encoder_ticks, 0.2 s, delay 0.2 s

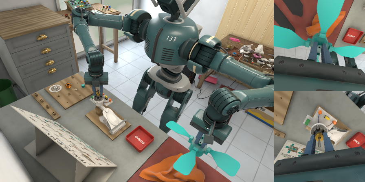R joints 102 35 -109 108 -84 75 23, 425 -125 972, 0 0 -100, -73 68 0, 23. L joints 116 81 -105 107 -82 100 -152, 387 415 1076, -1 -1 -100, 2 -100 1, 13. Torso joints 430. Base. Camera 821 459 1615, -58 -47 -67, -68 73 7
3210,2451,803,3280,1091,2902,2311,23,3373,2964,856,3269,1115,3181,317,13,430,0,0,2048

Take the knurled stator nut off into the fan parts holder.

3198,2459,818,3281,1086,2910,1722,0,3374,2964,856,3270,1115,3182,318,0,430,0,0,2048
